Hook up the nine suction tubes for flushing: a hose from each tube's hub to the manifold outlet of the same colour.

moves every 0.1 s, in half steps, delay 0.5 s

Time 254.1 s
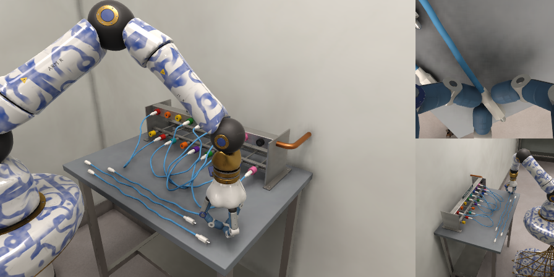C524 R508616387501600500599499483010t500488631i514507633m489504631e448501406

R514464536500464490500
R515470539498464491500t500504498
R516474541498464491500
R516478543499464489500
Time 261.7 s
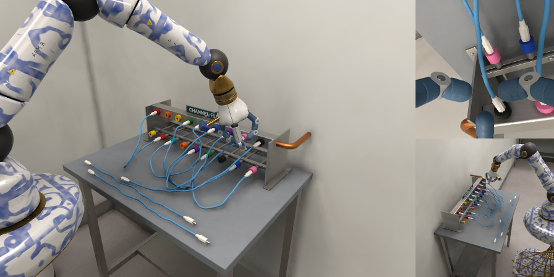C524 R521583438536592513502485599028t500478633i520511632m481511633e432488408

R405520534489466501500
R403522531491466502500
R403520533491466504500
R405520534489466503500
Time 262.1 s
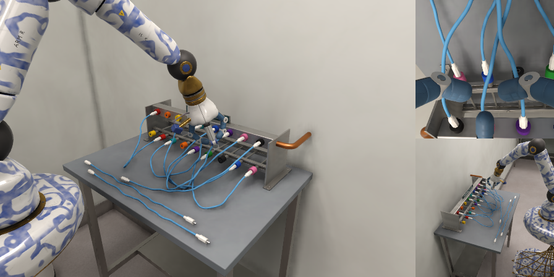C524 R499585442533593516478491597028t500478633i520511632m481511633e421479404

R405520534489466503500e468496513
R403520531490466506500e469498515
R403520531490466506500e474500514
R405520532488468505500
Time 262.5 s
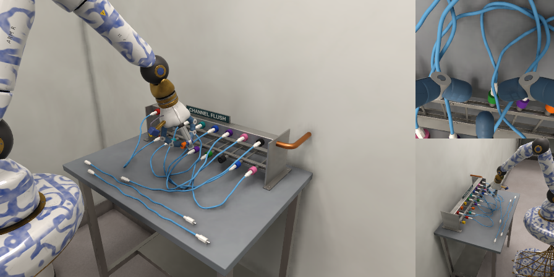C524 R478590449528594517454498589028t500478633i520511632m481511633e413476403

R405520534488468505500
R403522533490466508500
R403522533490466508500
R405520534490468508500
